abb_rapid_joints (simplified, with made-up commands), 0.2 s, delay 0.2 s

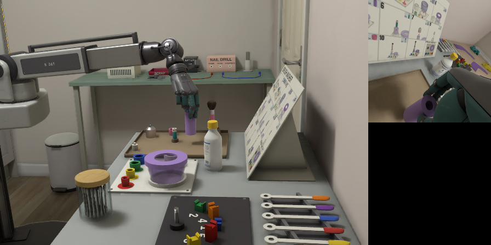R joints 26 95 189 -29 -72 54, 692 -391 113, 0 1 -100, 24 -97 -1, 29, tips 15 24 122, 24 69 123, 6 68 122, -8 28 68, -16 30 59. Torso joints 595. Base. Camera 495 -1719 466, 13 95 -28, 99 -14 -4
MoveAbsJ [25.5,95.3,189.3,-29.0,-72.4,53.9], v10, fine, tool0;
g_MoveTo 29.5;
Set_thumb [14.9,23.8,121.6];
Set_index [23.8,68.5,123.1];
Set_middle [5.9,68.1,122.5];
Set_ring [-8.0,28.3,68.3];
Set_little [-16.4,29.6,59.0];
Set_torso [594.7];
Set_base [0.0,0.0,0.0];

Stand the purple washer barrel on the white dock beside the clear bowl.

MoveAbsJ [34.3,96.7,201.7,-25.4,-69.6,45.2], v300, fine, tool0;
g_MoveTo 14.9;
Set_thumb [16.8,41.6,116.7];
Set_index [22.3,57.4,121.1];
Set_middle [5.8,61.3,120.4];
Set_ring [-8.0,28.3,64.3];
Set_little [-16.1,30.5,58.5];
Set_base [-0.2,0.1,0.0];
